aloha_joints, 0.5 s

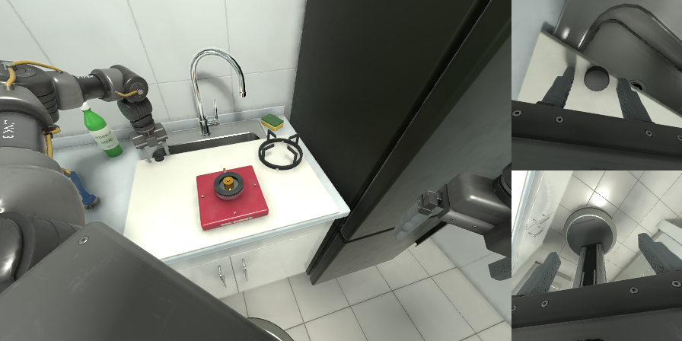R joints 129 27 -92 135 -75 36 -157, 356 -153 272, 0 0 -100, 0 -100 0, 110. L joints 109 68 -129 74 -72 12 -21, 453 646 34, -1 0 -100, 89 -45 -1, 60. Torso joints 746. Base. Head 28 47. Camera 121 38 562, 61 32 -73, 47 -88 0
[1.896, 1.192, -2.249, 1.290, -1.249, 0.213, -0.372, 0.55, 2.260, 0.464, -1.601, 2.350, -1.302, 0.627, -2.747, 1.00, 0.746, 0.000, 0.000, 0.000, 0.490, 0.813]

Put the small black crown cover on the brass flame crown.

[1.887, 1.190, -2.247, 1.287, -1.240, 0.216, -0.371, 0.21, 2.260, 0.463, -1.601, 2.349, -1.302, 0.627, -2.747, 1.00, 0.746, 0.000, 0.000, 0.000, 0.489, 0.813]
